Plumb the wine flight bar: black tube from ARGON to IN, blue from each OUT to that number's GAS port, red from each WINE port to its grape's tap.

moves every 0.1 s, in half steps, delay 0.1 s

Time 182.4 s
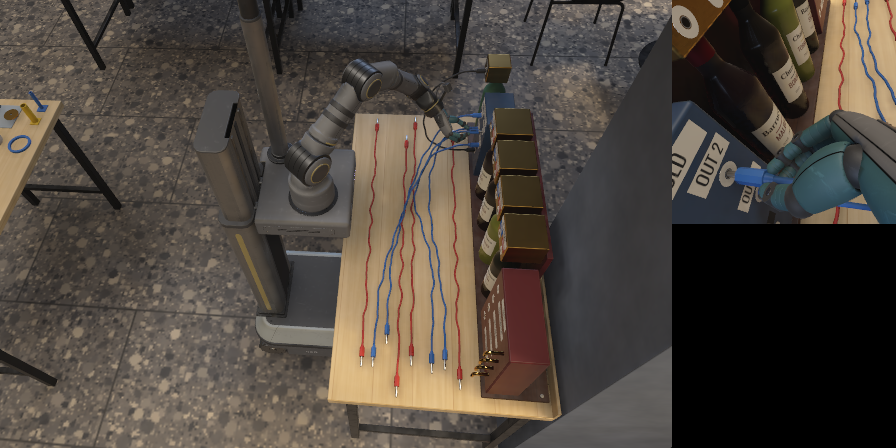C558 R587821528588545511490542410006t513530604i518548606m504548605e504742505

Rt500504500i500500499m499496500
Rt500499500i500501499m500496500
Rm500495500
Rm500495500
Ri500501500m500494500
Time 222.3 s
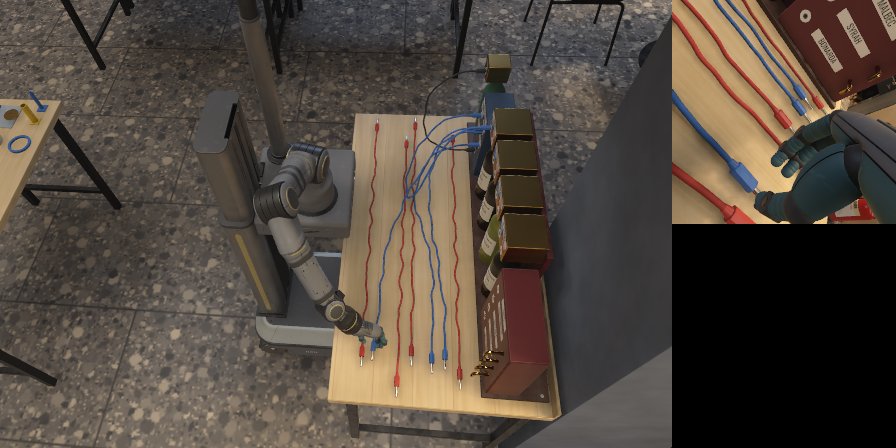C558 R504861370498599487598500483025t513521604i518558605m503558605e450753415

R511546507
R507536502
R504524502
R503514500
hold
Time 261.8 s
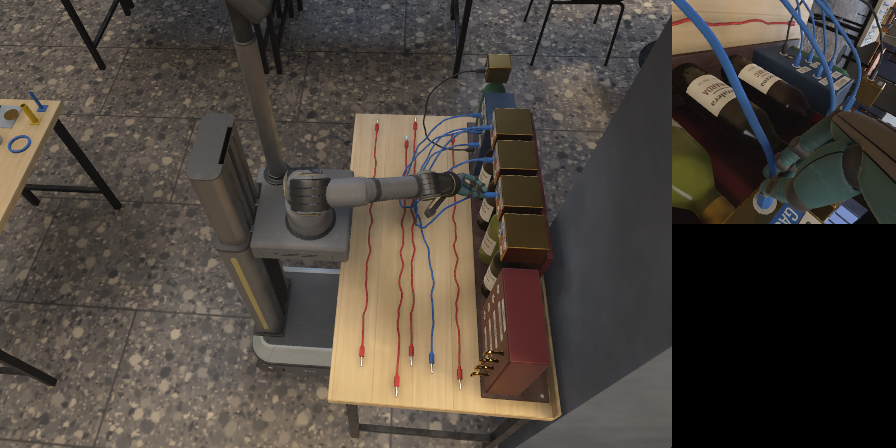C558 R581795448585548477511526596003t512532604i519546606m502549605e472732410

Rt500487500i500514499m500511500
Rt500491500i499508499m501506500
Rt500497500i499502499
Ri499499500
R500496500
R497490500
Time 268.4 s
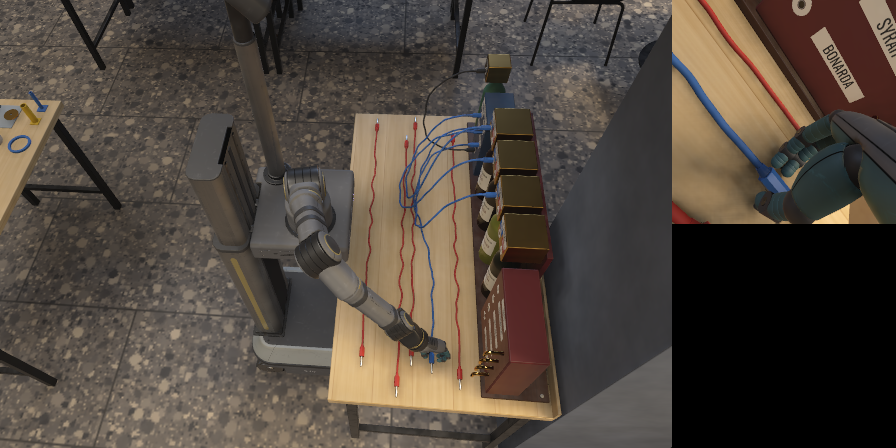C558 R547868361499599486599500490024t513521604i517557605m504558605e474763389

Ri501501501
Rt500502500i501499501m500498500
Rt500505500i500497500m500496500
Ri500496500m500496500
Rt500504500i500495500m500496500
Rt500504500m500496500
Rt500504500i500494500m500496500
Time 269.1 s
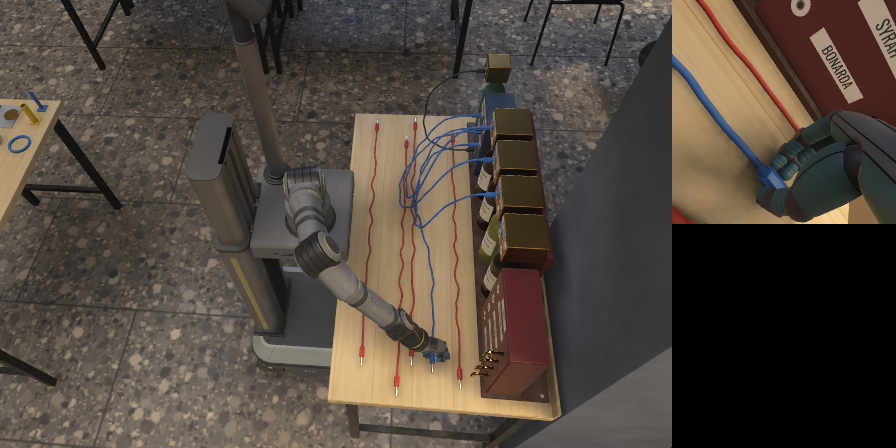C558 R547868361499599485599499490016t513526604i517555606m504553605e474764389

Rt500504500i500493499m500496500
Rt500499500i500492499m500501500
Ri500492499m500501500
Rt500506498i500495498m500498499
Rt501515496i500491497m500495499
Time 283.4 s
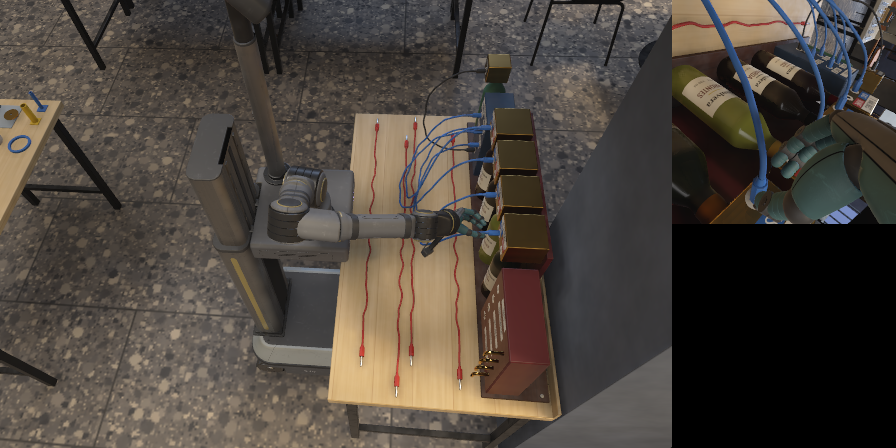C558 R574790418584549476513524596025t513521605i518558605m503558605e457741401

R444456453518530509500
R445466434522534510500
R450480416525538511500
R457494405526540512500e465488524
R463506400526542512500e478488521
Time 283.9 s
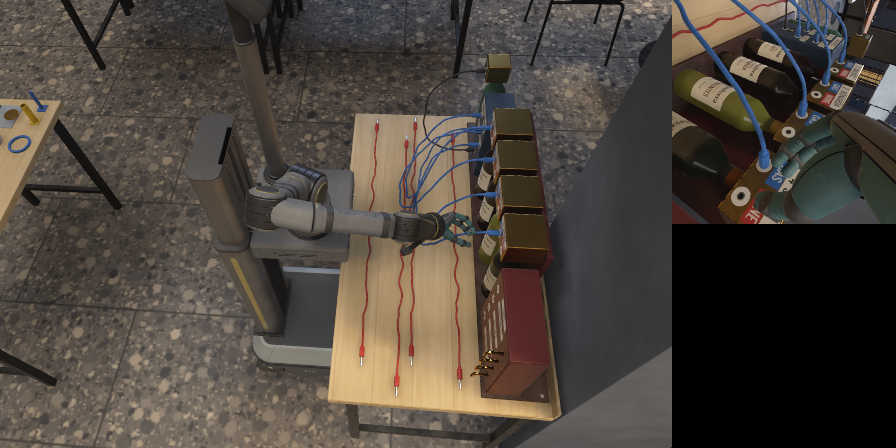C558 R562784403572560465537510592025t513521605i518558605m503558605e446738407

R469516398526544512500e490488516
R472524398526544512500e499492508
R476530397526544512500e508496501
R478534403526542512500e515498496
R483536412523538509500e518500493
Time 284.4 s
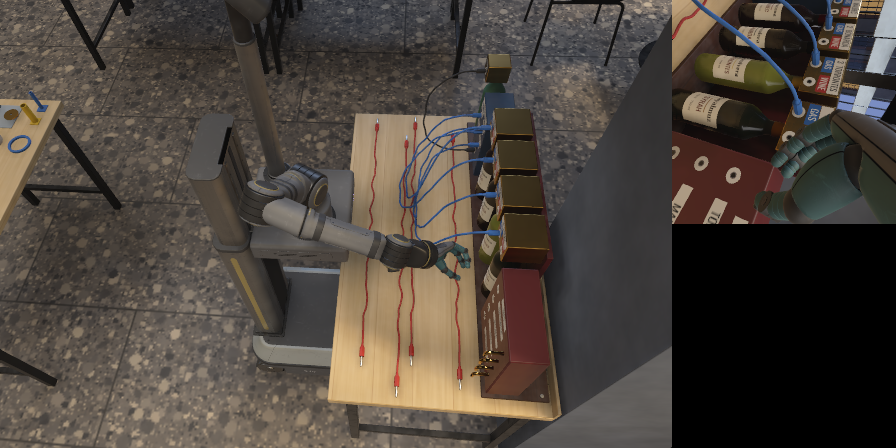C558 R557789384557571458560499580025t513521605i518558605m503558605e445736408

R489532428518532509500
R492526447514524507500
R496516467
R497510484504508502500
R500502494
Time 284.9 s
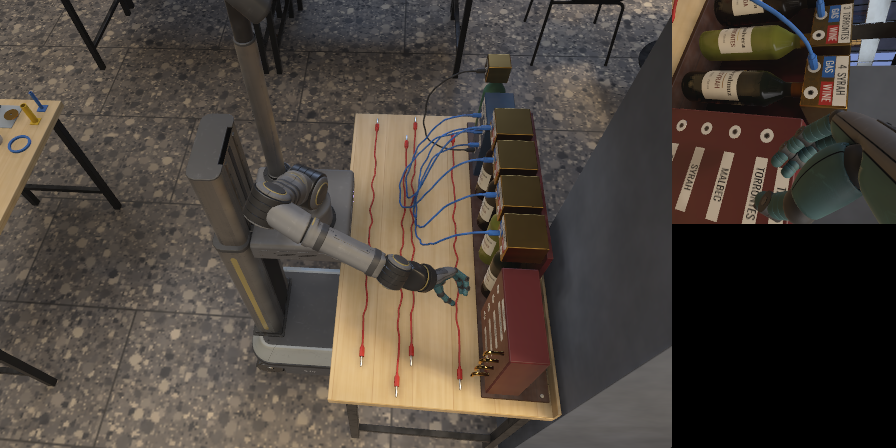C558 R555794373547577457572495569025t513521605i518558605m503558605e448736407

hold
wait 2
R502504496501502502500
R501514489503506503500
R500528479508514506500e511506491
R499544464511524509500e517510486
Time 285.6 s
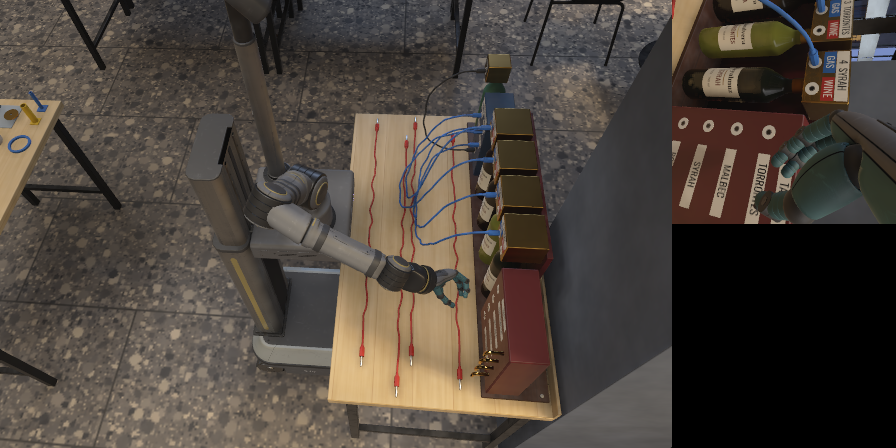C558 R554795372545578457573495568025t513521605i518558605m503558605e449737406

R497562453515534511500e523514481
R494578440516544513500e530516477
R492592431517552514500e539518475
R489604425517558514500e548522473
R487612419516562513500e556524474
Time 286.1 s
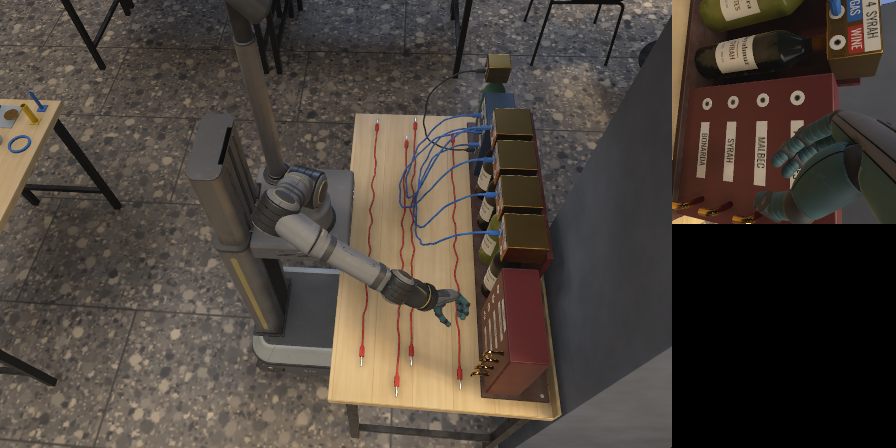C558 R553810361527586456589495546025t513521605i518558605m503558605e455740401

R486618418513564510500e565526474
R484618419511564504500e573526478
R487614422506562498500e580528483
R489606428502556493500e585528489
R493594436499546490500e590528495
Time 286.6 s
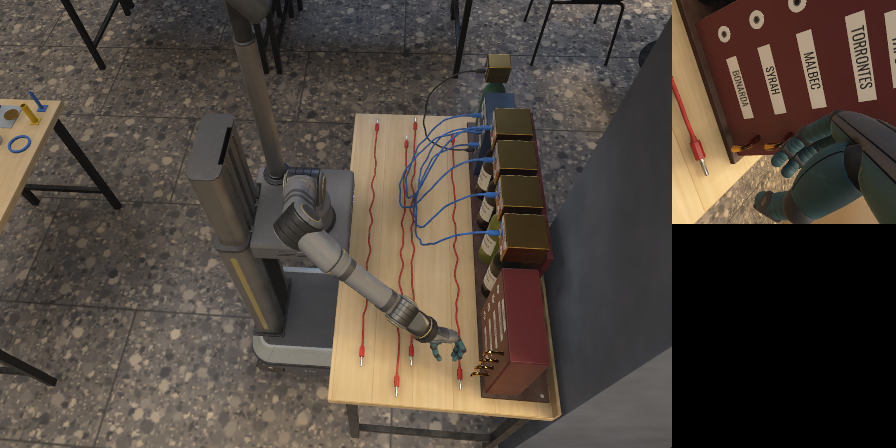C558 R549835344504591458600496500025t513521605i518558605m503558605e469747397

R499580446500536487500e593528502
R506566458501524483500e594528509
R516552473506512482500e595528517
R522540486510502484500e592526522
R524528501515496490500e588524527
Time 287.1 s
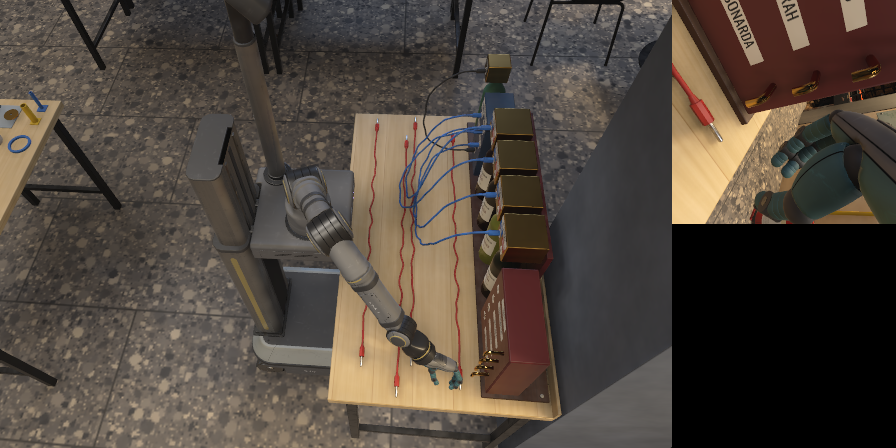C558 R550848336505591459598487483025t513521605i518558605m503558605e487752398

R523520512519492495500e581522531
R522512520523490499500e574520535
R518506524525488505500e564518535
R513502528525490511500e555514535
R508498528523492515500e548512533
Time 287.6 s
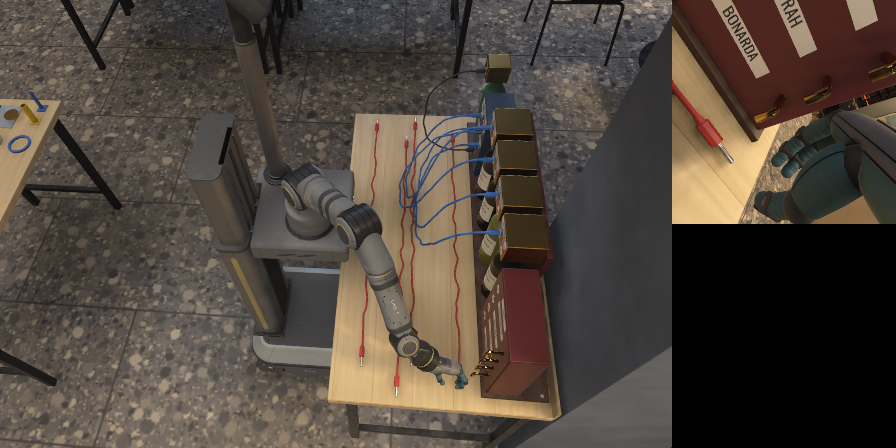C558 R554852339510596473598487488025t513521605i518558605m503558605e501756404

R505494525520494517500e541510531
R502494521516496516500e533508527
R501494517513498512500e524506522
R502494512508500509500
R500496506505500506500
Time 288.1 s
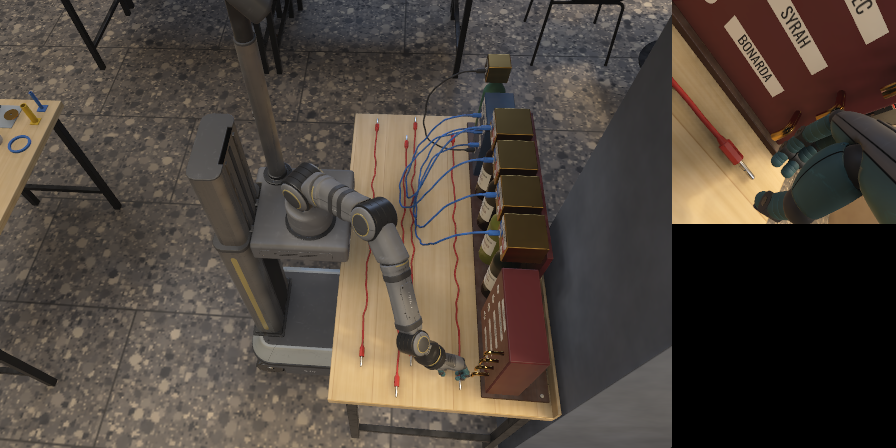C558 R555851344500599485599498490025t513521605i518558605m503558605e508758410

R500498503
hold
hold
R501502510t500501500m500499500
R498504523t500505500i500496500m500495500
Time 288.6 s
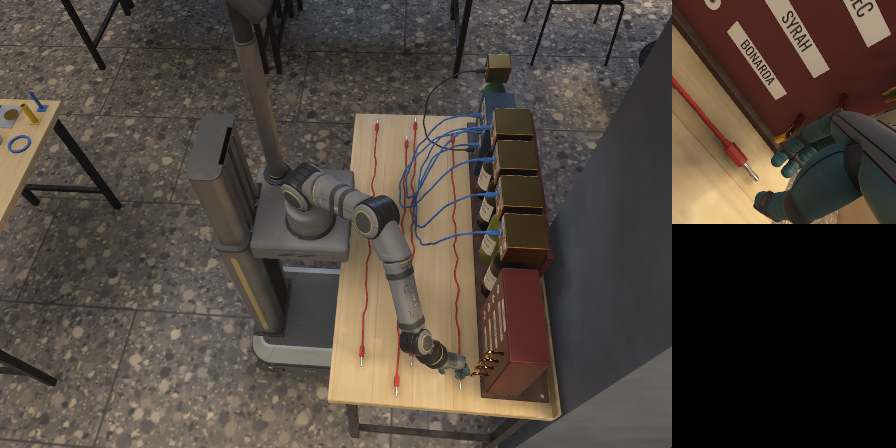C558 R555851345499599486600500490024t513521605i518558605m503557605e508758410

R498510544497500500500
R499514561496500501500i500496500
R508524569496500501500t500503499m500498499
R520532567496502501500t500501500m500499500
R536542548t500503499i500498499m500499499
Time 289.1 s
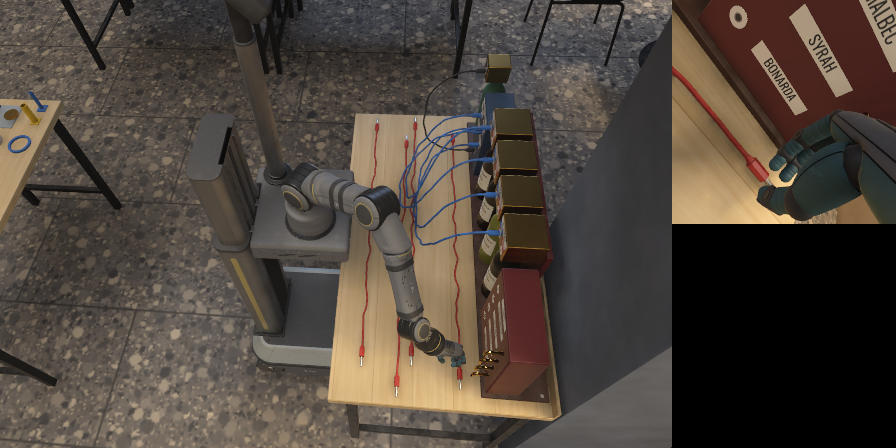C558 R555855355499599484599500490014t513527604i518553605m503553605e509753414

R549548530497500500500t500507498i500495499m500497499
R550552510t500499500i500500501m500501500
R545550501i500501501m500501501
R531546497
R520538496
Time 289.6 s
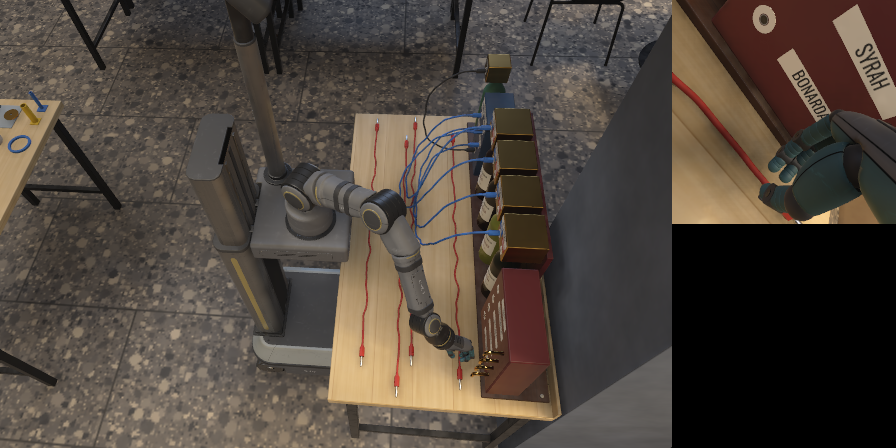C558 R564865359498599483599500490014t513526604i518552605m503553605e513761414

R512528498
R506520498
hold
hold
hold
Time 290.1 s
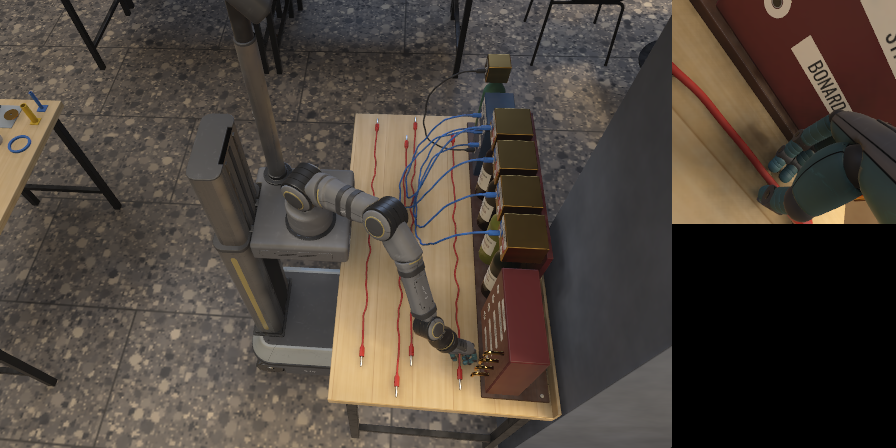C558 R566868358499598483599499490014t513526604i518552605m503553605e514765413

R500502500t500502500i500497500m500497500
Rt500504500i500495500m500495500
Rm500495500
Rt500504501i500494500m500494500
Rt500503501i500494500m500494500
Rt500504500i500493499m500494499
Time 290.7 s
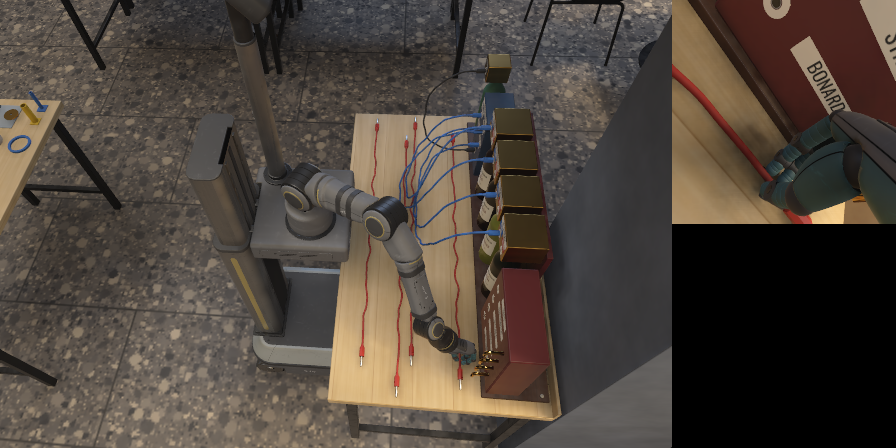C558 R566868358499598483599499490004t513530605i518547606m503545606e514765413

Rt500507499i500492498m500493499
Rt500508499i500492498m500493499
Rt500509498i500494498m501496498
Rt501516495i499490496m501494496
R498504501t501521493i498487495m501492496
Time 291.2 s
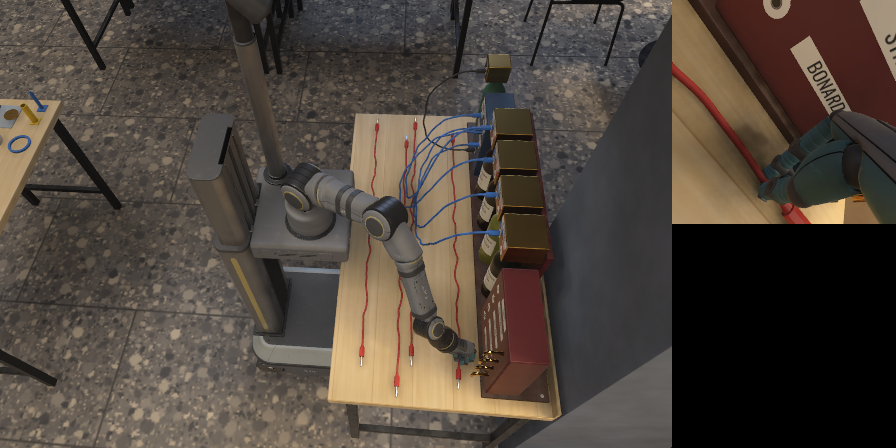C558 R566868358499598483599499490001t513530606i518543606m503543606e514765413

R498504504
R499502511
R500502521
R502502530i500487495
R503502537
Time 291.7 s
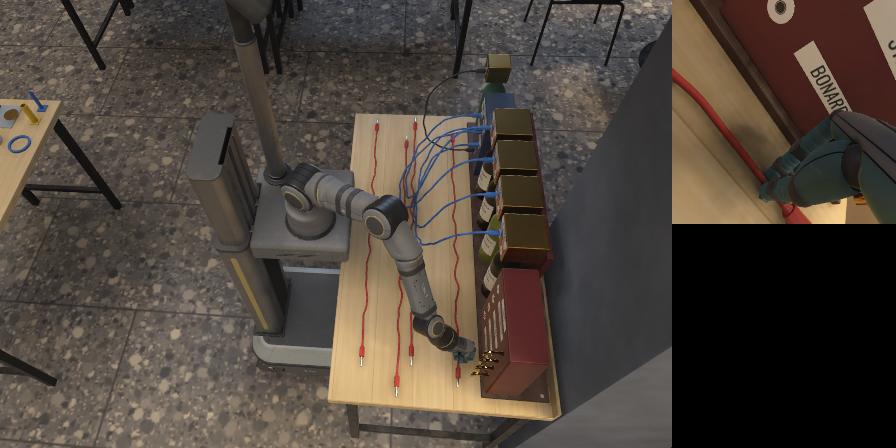C558 R566868361499598482599499490000t512530606i518543606m503542607e514764414

R504502539
R503502534t502522492
R502502527
R501502517t501515495i499495498m500498498
Rt501502498i499507501m500508499
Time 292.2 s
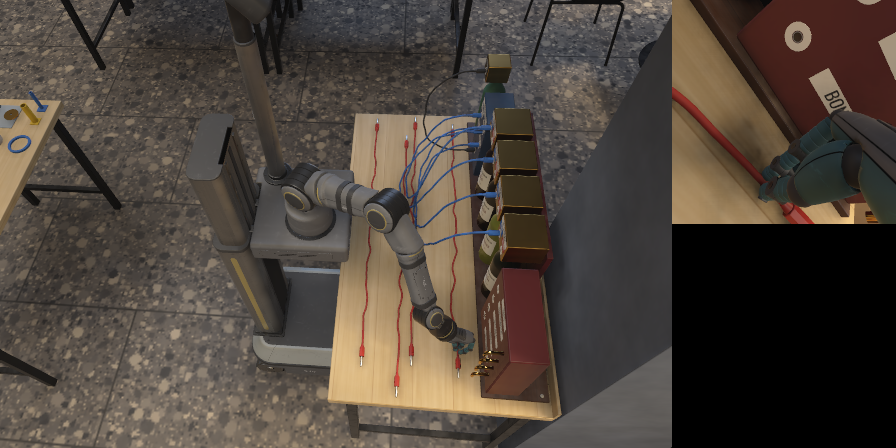C558 R566868367499598482599499490001t512529606i518542605m503543606e515761417

Rt500493498i500516501m500515499
Rt501491498i499513499m501515499
Rt501490499i500518498m500509500
Rt500495500i500515498m500503500
Rt500499500i500512499
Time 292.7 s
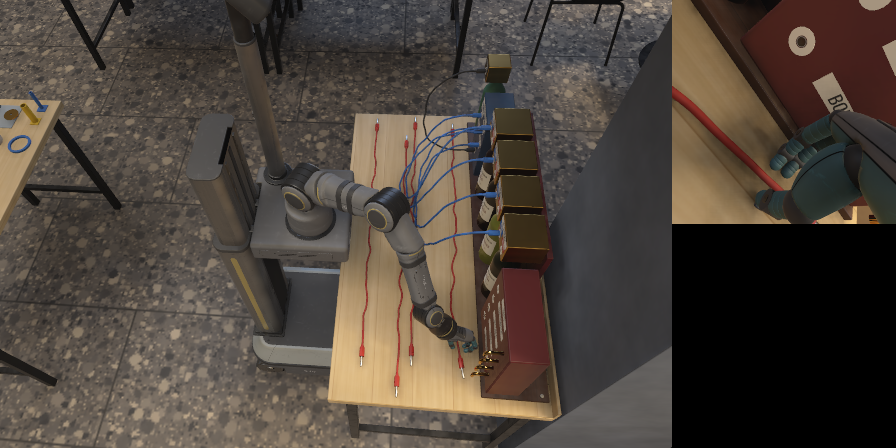C558 R567869367499598483599500490027t513520604i518562604m503558605e515761417

R500498500i500504500
R500492500i500496501
R496482498i500494502
R491468492i500494501
R482454481
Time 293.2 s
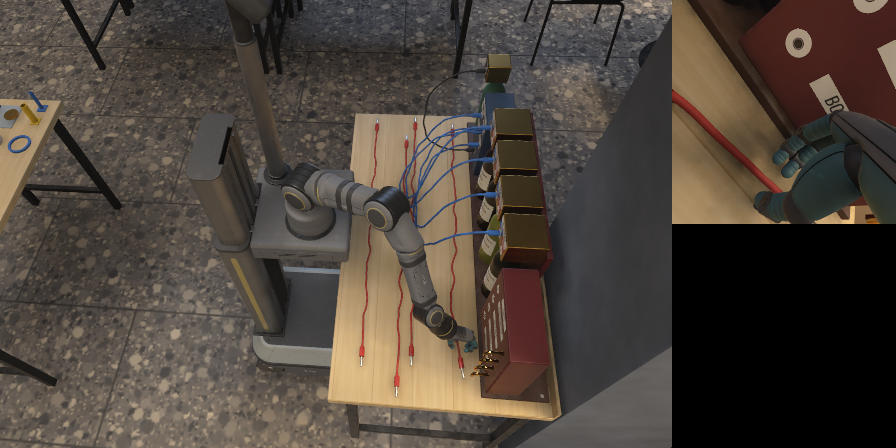C558 R566865366499598482599500490025t513521604i518558605m503558605e514759417

R472442466503500500500
R460438453
R455440441506500500500
R454446439
R465458449
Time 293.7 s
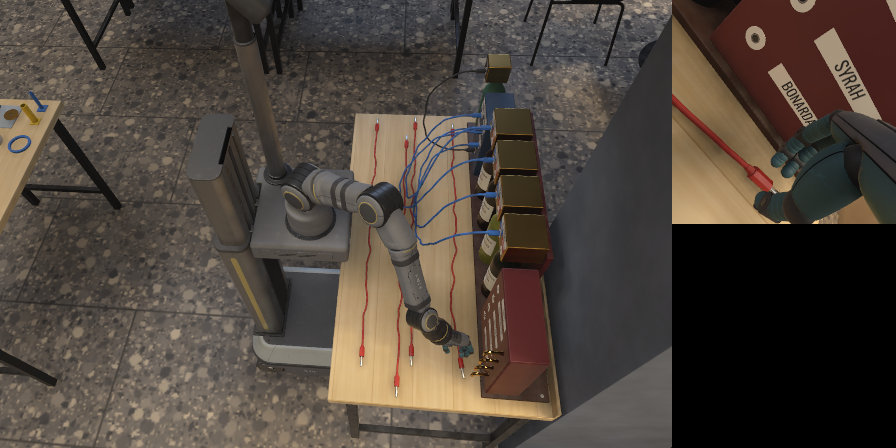C558 R559855358499599485599500490024t513521604i518557605m503558605e509753415

R472472464503500500500
R485486479
hold
hold
R500498500
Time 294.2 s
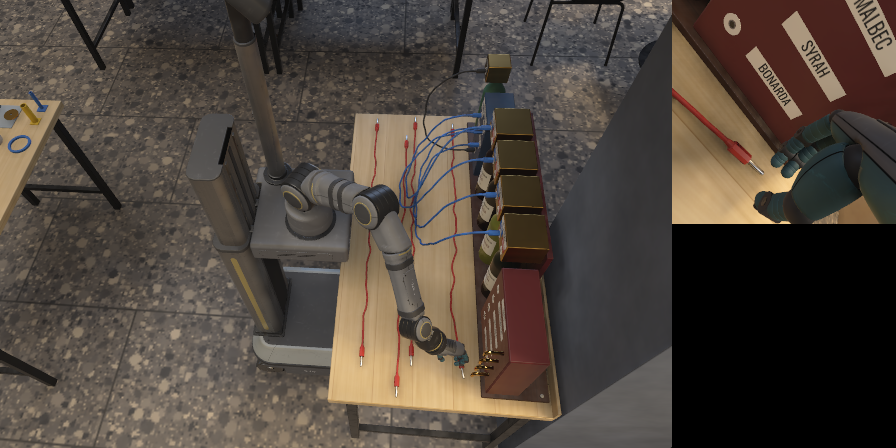C558 R555851353499599486599500490024t513521604i518557605m503558605e508753413

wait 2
R505506503500498500500
R512512505500496500500
R525524511500490500500
R534536513500486500500
R544548515500482500500
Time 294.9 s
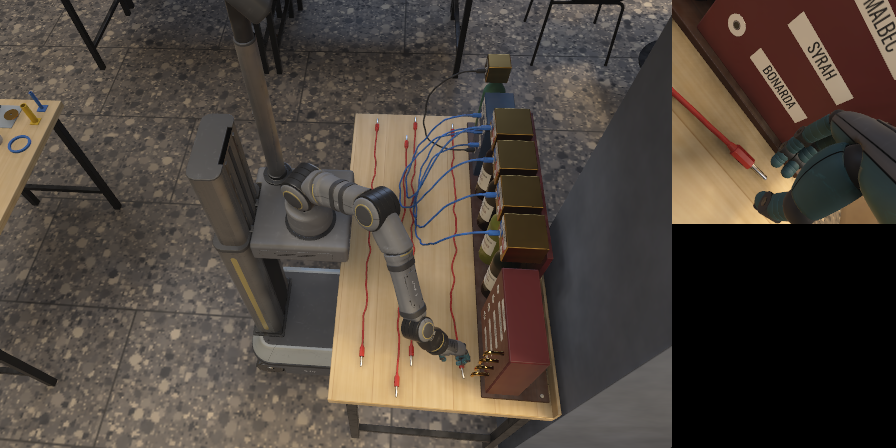C558 R559855355499599486600500495024t513521604i518557605m503558605e509755413

R544558515500482500500
R540560513500486500500
R530556511
R521546506500496500500
R511536504
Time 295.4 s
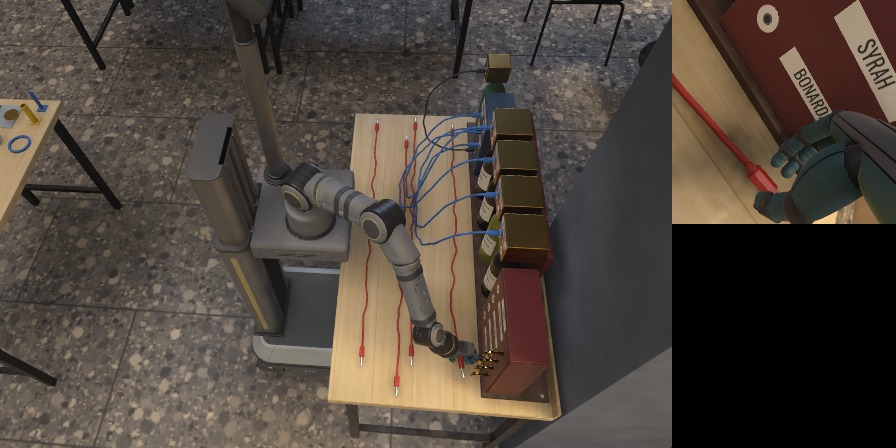C558 R566866357500599486600500503024t513521604i518557605m503558605e512766411

R506524500
R503516500
hold
hold
hold
Rt500502501i500499501m500497500
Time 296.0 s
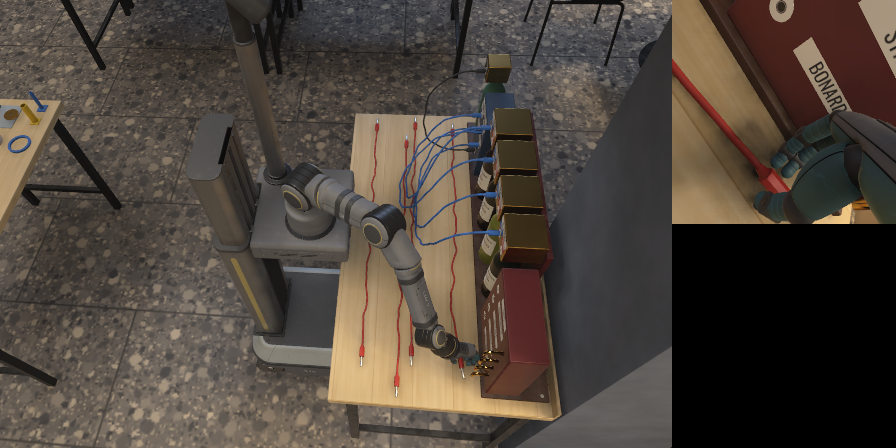C558 R567868357501599486600500503024t513521604i518556605m503558605e513769410

Rt500504501i500497501m500495500
Rt500505500i500496500m500495500
Rt500506500i500494500m500494500
Rt500506500i500493500m500494500
Rt500506500m500494500
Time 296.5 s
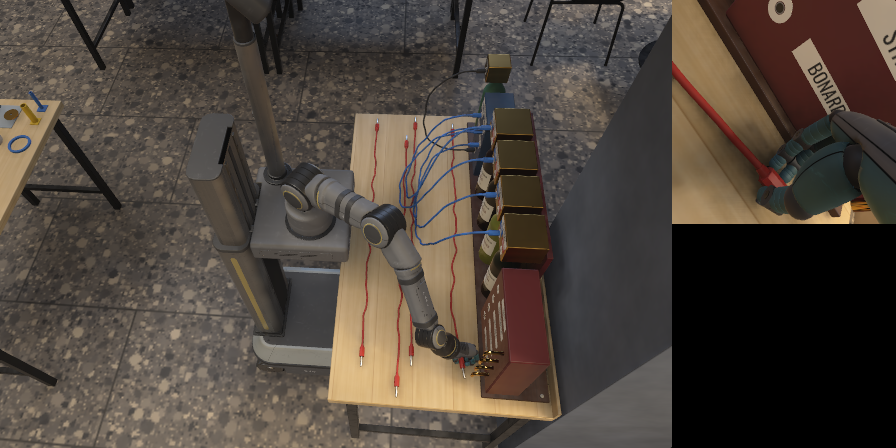C558 R567868357501599486600499503013t513527605i517553607m503550606e513769410

Rt500500499i500491499m500500499
Ri500490499
Rt500509498i500493498m500496499
Rt501518495i500490495m500493498
Rt502524492i499485493m501491497
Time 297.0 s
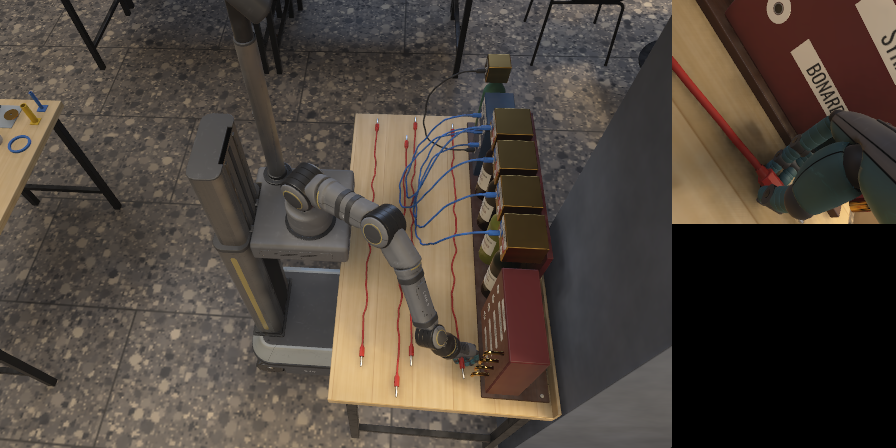C558 R567868357501599486600499503010t513527605i518550607m503549606e513769410

Rt502524491i499484493m501491496
hold
hold
R497506500t501512496i499492497m500495498
R499506498501502502500t499500500i499500500m500499500
R500506497501504502500t500499500i500501500m500501500
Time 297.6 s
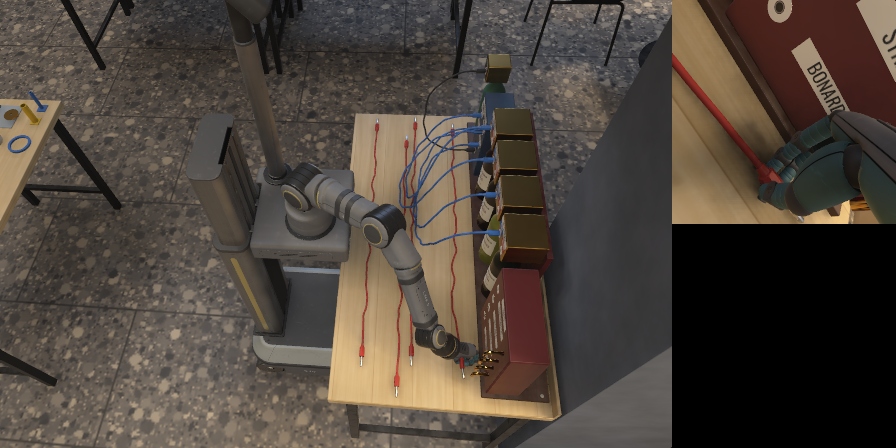C558 R567868357501599486600500503010t513528605i518550606m503549606e513769410

R500504497t500499500i500502500m500502500
R500504497500504500500t500499500i500503500m500503500
Rt500499499i500504500m500503500
Rt500496499i500509500m500505500
hold
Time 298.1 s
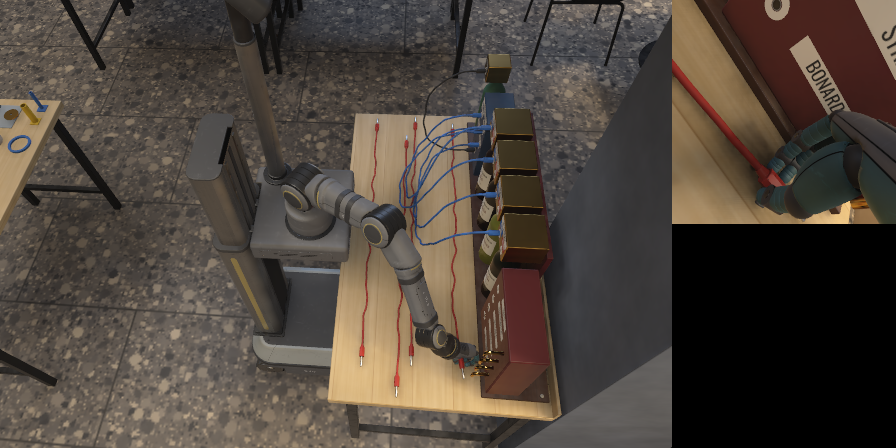C558 R567868357500599486600500501015t513524605i518551605m503553606e513769410

Ri500508500
Rt500506500i500498501m500494500
Rt500506500i500497501
Rt500506500m500494499
Rt500505500i500494500m500493499
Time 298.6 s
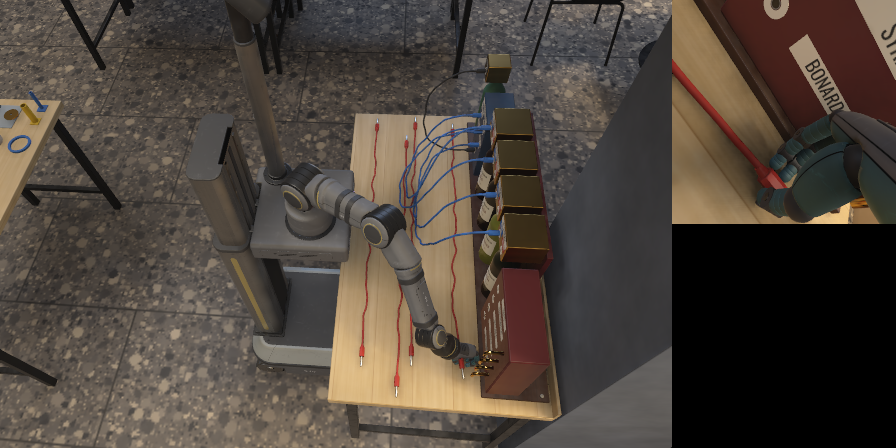C558 R567868356501599486600499501015t513526605i518554606m503551606e513769410

Rt500500499i500493500m500499500
Rt500500499i500492499m500499499
Ri500491499
Rt500506499i500494498m500496499
Rt501515496i499491496m500494498
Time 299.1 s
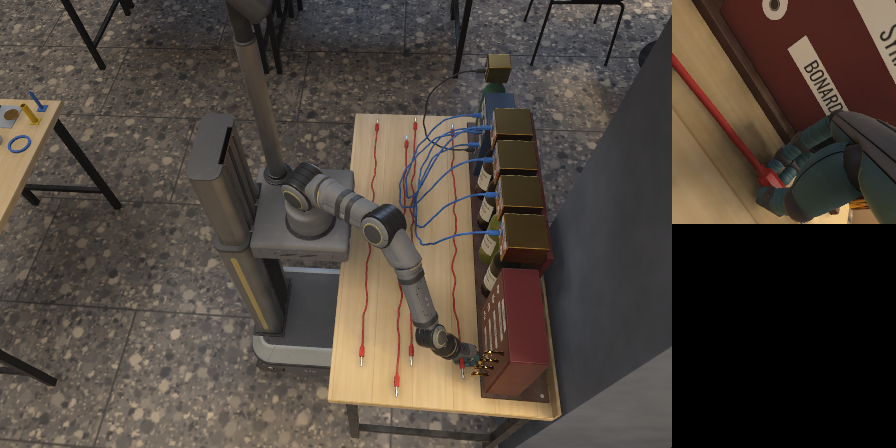C558 R567868356501599486600499501013t513524604i518549607m503549605e513769410

Rt502522492i499487494m501493497
Rt503523492i499487494m501493497
hold
hold
Rt503521492
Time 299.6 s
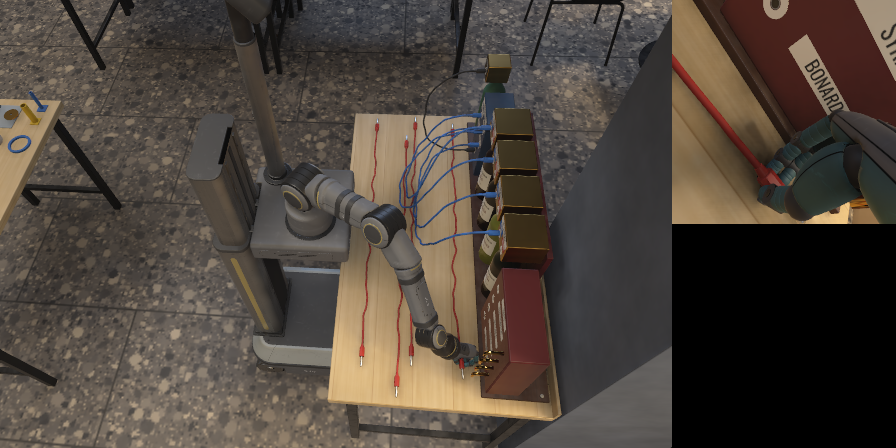C558 R567868356501599486600499501009t513527604i518549605m504548605e513769410

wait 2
R500498500
R498490501
R497478503500496503500
R493468504498490504500m500492496
R488462507495480507500
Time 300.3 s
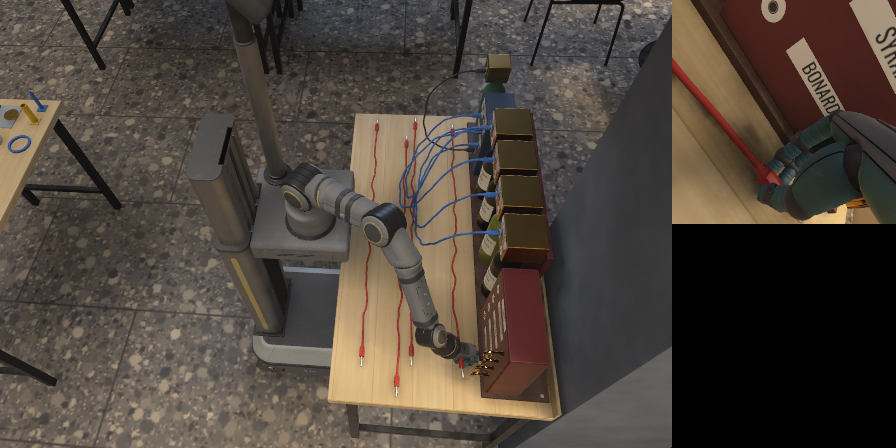C558 R566865357500599486600501504009t513527604i518549605m504548605e513767411

R483464511494470508500
R481468518492462509500
R480474522491456511500
R479476528491454511500
R480480532491452511500
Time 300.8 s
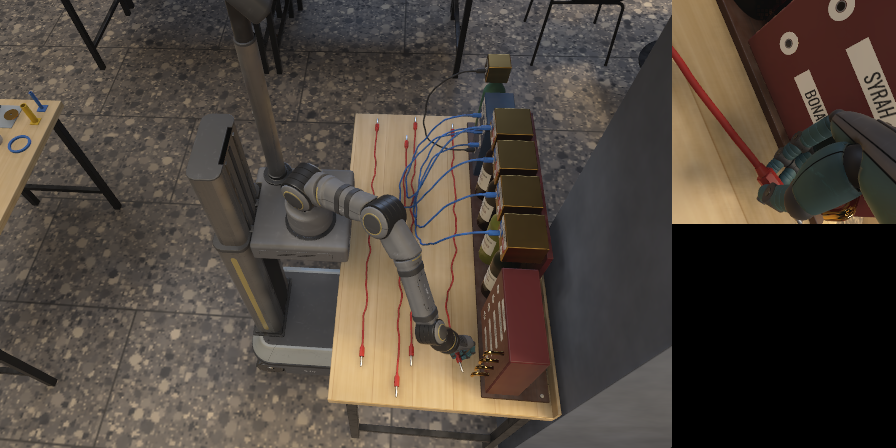C558 R562859360498598479595508530009t513527604i518549605m503548605e512762413

R484482534490452513500
R486484536490452513500
R490486537490454513500
R492486541489454512500
R492488541489454512500
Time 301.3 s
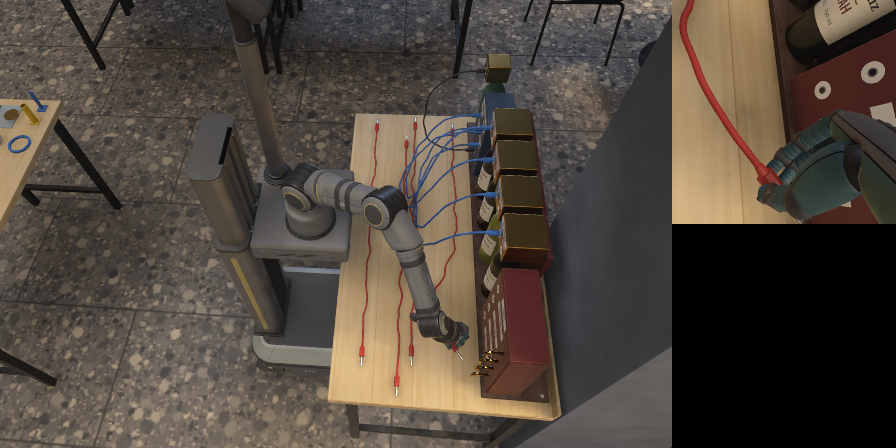C558 R560857367498596472581518555009t513527604i518549605m503548605e513757417

R494488542489452512500
R495490541490452513500
R496490542490452513500
R499490543490452513500
R499492543490452513500
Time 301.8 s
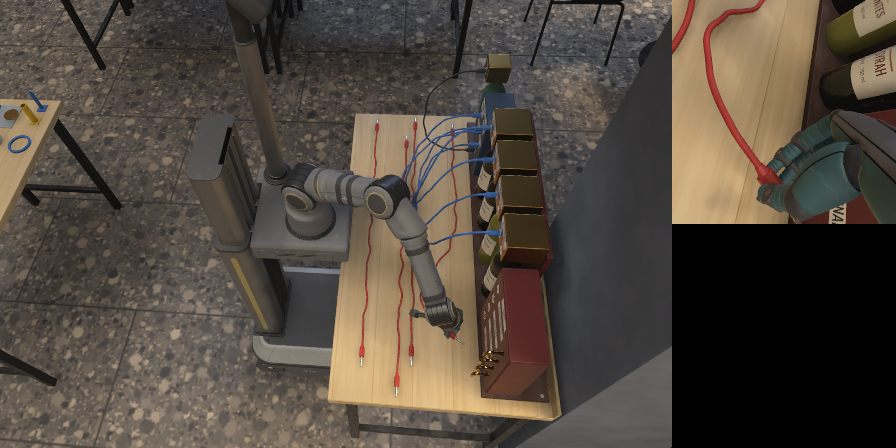C558 R559854376501593464554530579009t513527604i518549605m503548605e515754423

R501492541490452513500
R505494540492452512500
R509496539491454511500
R512498539491456511500
R518500537491460511500
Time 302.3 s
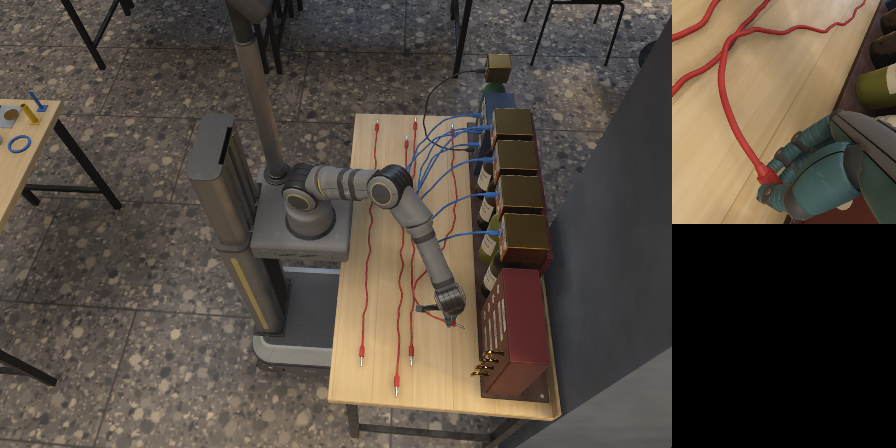C558 R561853384507591459524539589009t514527604i518549605m503548605e517753429

R520502533492468509500
R519504523495478507500
R516504516498486504500
hold
hold
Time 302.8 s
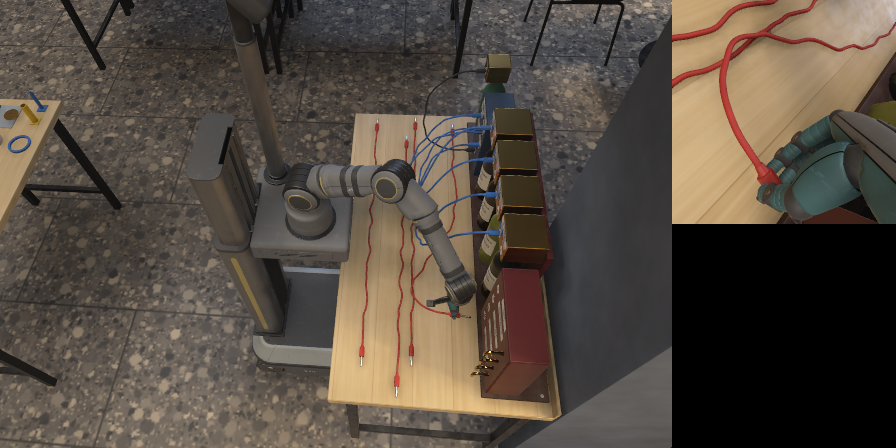C558 R564854388509590457510542590009t514527604i518549605m503548605e520755432

hold
R500500500
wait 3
Rt501521492i499488496m501492496
R499500498
hold
hold
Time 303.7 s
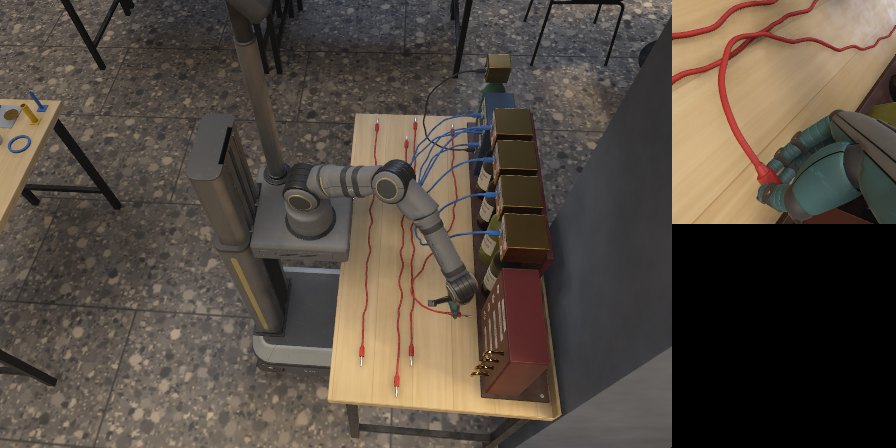C558 R564854388509590457510542590009t513527604i518549606m504548605e520755432

R504500499498498501500
R510498499498496501500
R521498500500492503500
R530498498500490503500
R537498497500490503500
